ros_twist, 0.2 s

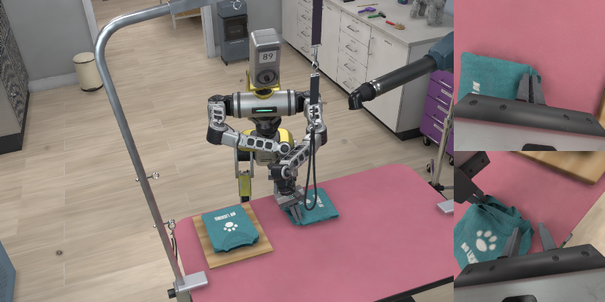R 504 57 923, 60 -8 -80, -36 -91 -19, 36. L 635 115 932, 24 30 -92, 26 -93 -24, 4. Base. Camera 1960 -12 2189, -82 -8 -57, -4 100 -8

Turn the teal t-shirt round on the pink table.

right_twist: {linear: {x: 0.000, y: 0.002, z: -0.024}, angular: {x: -0.02, y: 0.01, z: 0.00}}
right_gripper: {position: 0.036}
left_twist: {linear: {x: 0.000, y: 0.000, z: 0.000}, angular: {x: 0.00, y: 0.00, z: 0.00}}
left_gripper: {position: 0.000}
cmd_vel: {linear: {x: 0.000, y: 0.000}, angular: {z: 0.00}}
